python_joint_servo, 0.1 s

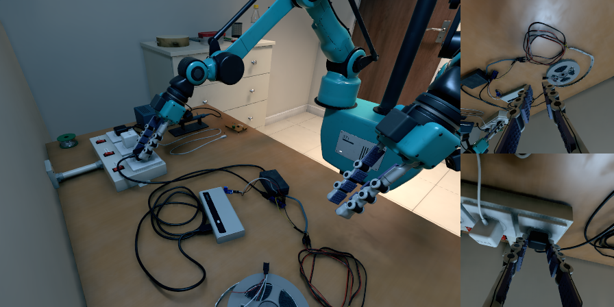R joints 8 50 127 2 49 -7, 821 -281 76, 65 -7 -76, 5 100 -4, 35. L joints 11 26 124 22 69 -49, 656 210 155, 42 -28 -87, 56 83 0, 22. Torso joints 45. Camera 989 329 429, -52 -67 -53, -79 61 1
right.servo_j([0.139, 0.874, 2.222, 0.034, 0.862, -0.120])
right.gripper.move(0.035)
left.servo_j([0.194, 0.458, 2.157, 0.386, 1.207, -0.861])
left.gripper.move(0.022)
torso.move(0.045)

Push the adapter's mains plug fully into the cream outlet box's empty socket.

right.servo_j([0.138, 0.900, 2.227, 0.028, 0.881, -0.107])
right.gripper.move(0.026)
left.servo_j([0.192, 0.461, 2.156, 0.385, 1.208, -0.859])
